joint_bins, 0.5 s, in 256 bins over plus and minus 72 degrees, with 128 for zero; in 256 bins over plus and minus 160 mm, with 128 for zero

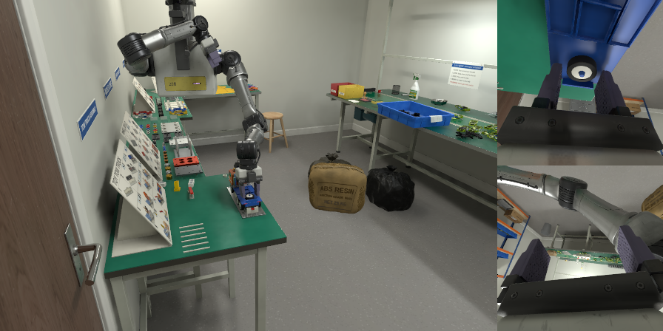R joints 103 -10 -64 122 89 -92 32, 207 166 532, 16 43 -89, -95 -16 -25, 94. L joints 39 19 -24 63 25 -84 26, 644 301 78, 19 4 -98, -25 97 -1, 47. Torso joints 451. Base. Camera 1739 260 674, -92 3 -40, 4 100 -1

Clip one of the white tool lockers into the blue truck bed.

128 128 128 128 128 128 128 255 125 135 125 160 143 106 115 195 128 128 128 128
